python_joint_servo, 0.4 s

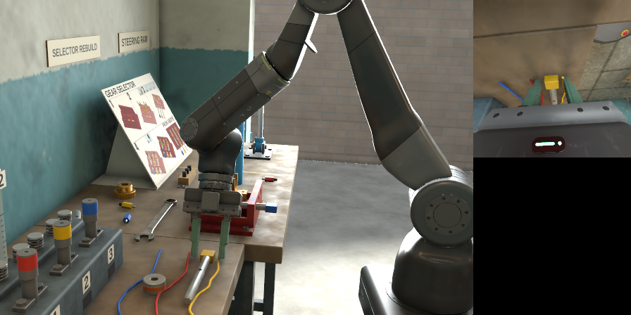R joints 13 39 94 32 55 -118, 483 -53 18, 4 44 -90, -100 9 0, 44. Torso joints 398. Base. Camera 389 910 477, 4 -96 -27, -100 -5 3
arm.servo_j([0.224, 0.674, 1.645, 0.559, 0.964, -2.060])
arm.gripper.move(0.044)
torso.move(0.398)
base.move(0.000, 0.000, 0.000)

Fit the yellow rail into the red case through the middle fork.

arm.servo_j([0.224, 0.673, 1.646, 0.561, 0.963, -2.056])
arm.gripper.move(0.004)
